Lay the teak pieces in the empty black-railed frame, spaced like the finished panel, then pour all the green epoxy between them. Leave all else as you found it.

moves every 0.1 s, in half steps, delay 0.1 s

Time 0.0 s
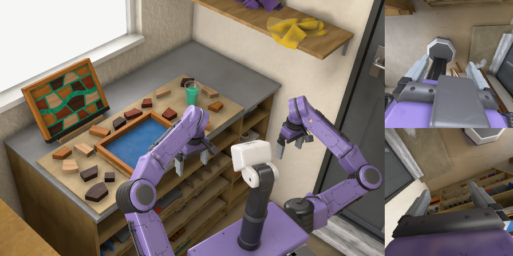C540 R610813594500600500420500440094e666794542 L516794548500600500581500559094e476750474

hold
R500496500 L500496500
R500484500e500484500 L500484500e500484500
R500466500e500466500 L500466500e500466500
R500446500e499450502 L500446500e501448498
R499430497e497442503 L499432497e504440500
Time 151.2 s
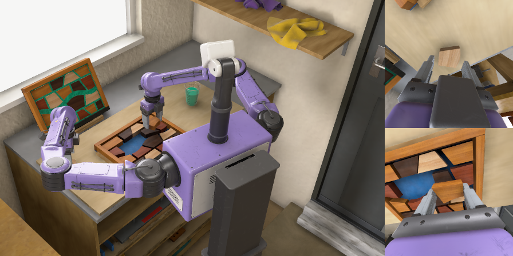C540 R469835649501600500568500574065e552764651 L396841598500600500511500401070e409774516

R416522436e420522453
R448520462e450520469
R474512483501498503500
hold
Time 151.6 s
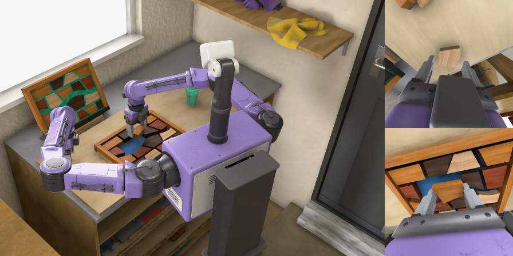C540 R458838640501600500567500575065e541767645 L396841597500600500511500401070e409775516

hold
hold
hold
hold
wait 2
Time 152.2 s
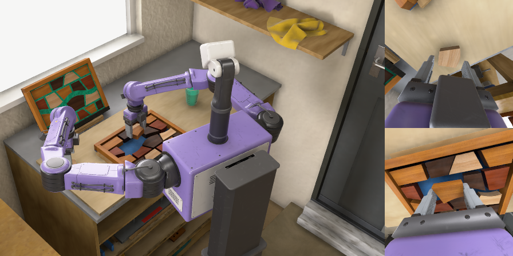C540 R458839640500600500566500575065e541768645 L396841598500600500511500401070e409775516

R502500501
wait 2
R497506497 L493504491
R495512491500498500500 L487512484502498501500
R495526491 L487524484
R497536492 L491534490
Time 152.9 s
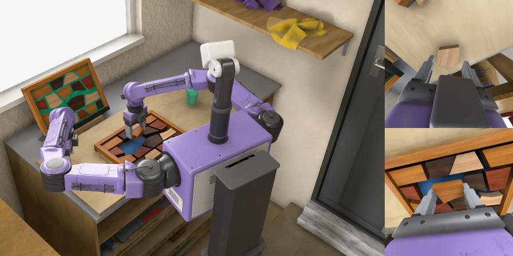C540 R458840640500600500566500575065e540769644 L395842596500600500512500401070e409775514

R499542497 L496540494
R500542500 L498538499
R500534500 L500530500
R501524498 L500520500
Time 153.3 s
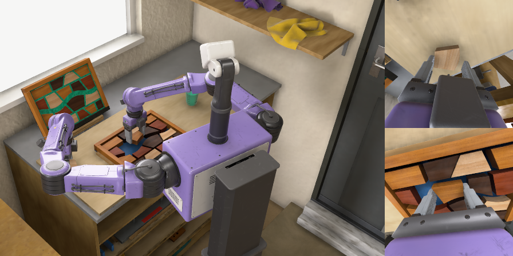C540 R458847639500600500566500575065e539772644 L394847596499600501512501401070e409776514

hold
R497508501500500500503 L501520498496500499497
hold
L499518497494500498497
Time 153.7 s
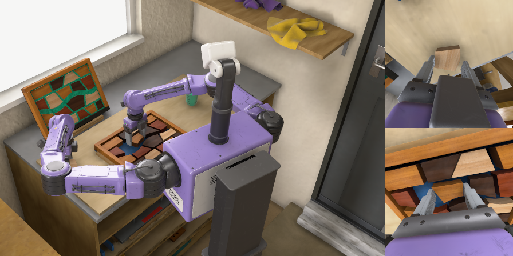C540 R458848639500600500565500576068e539772644 L394847596499600503512503401067e409777514

hold
L500518494494500498497
hold
L500518494494502500497
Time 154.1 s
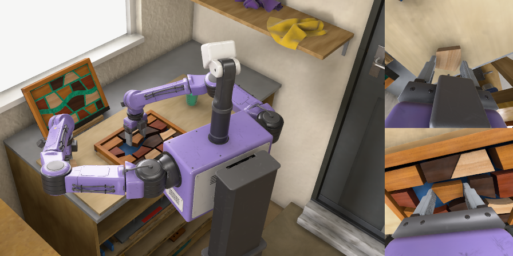C540 R458848639500600500566500576068e539772644 L394847596499600503513503401061e409777514

hold
L500518494494502500497
hold
L500518494494500498497
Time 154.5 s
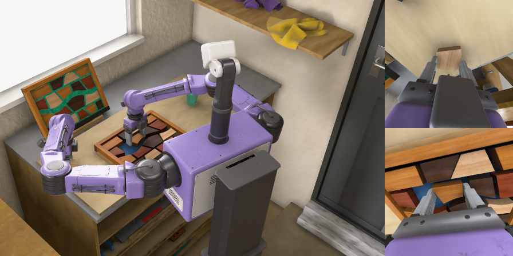C540 R458848639500600500566500576068e539772644 L394847596499600503512503401056e409777514

hold
R498500499501500498500 L499516491
R498492499507500492500 L499506491
R498486499514500486500 L499490491
R496484499517500485500 L498464493
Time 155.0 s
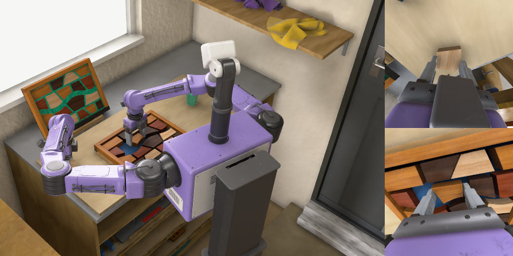C540 R458848639501600502566498576068e537771642 L394847596500600503512503401056e409776513

R496490499513496488500 L500442496
R496494505509480495500e488504491 L502444501
R498498510503468497500
R499500508502472501500
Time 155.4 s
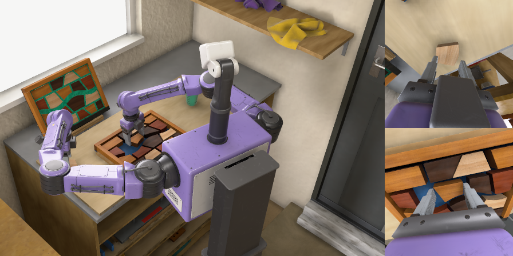C540 R457846639507599509561488578068e534771640 L394840595500600501512501401053e409774513

hold
R497502501500494500500
hold
R500500500
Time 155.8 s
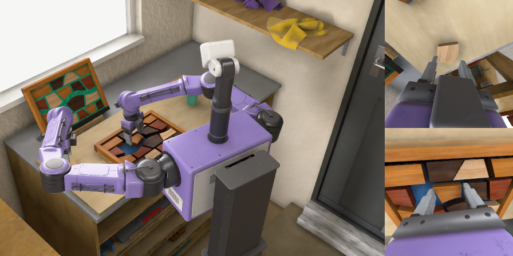C540 R457846640506599510553488584068e535771640 L394839595500600501512501401053e409773513

hold
hold
R500500500500498500500 L501500503
R500500500500494500500 L503500503500500500516
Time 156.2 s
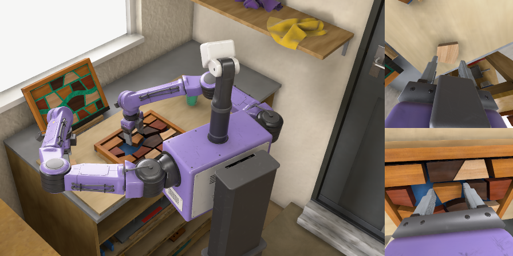C540 R457846640507599510553488584068e534772640 L394839595500600501512501401053e409773513

R499500504500482500500 L506504507500502500500
R495500507500464500500 L507510509
R494500509500460500500 L505514509
hold
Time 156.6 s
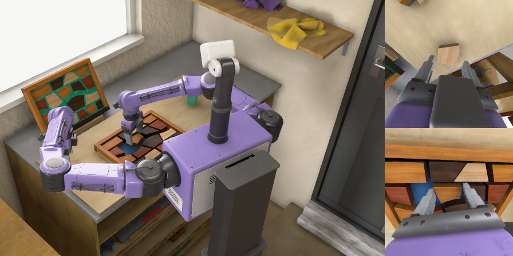C540 R456846641505599511540488591068e535772640 L395840597500600501511501401069e409774514

R502500507
R505500509
R509500510
R509500510
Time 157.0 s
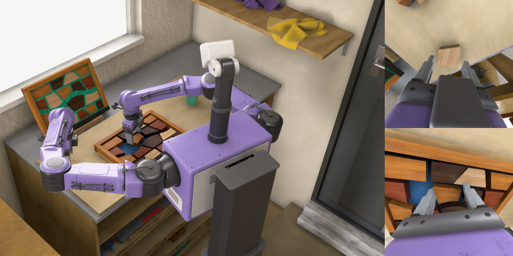C540 R456846642504599511535488593068e536772641 L395841597500600501511501401069e409774515

R508500507 L502500501
hold
R501496503
R501488498
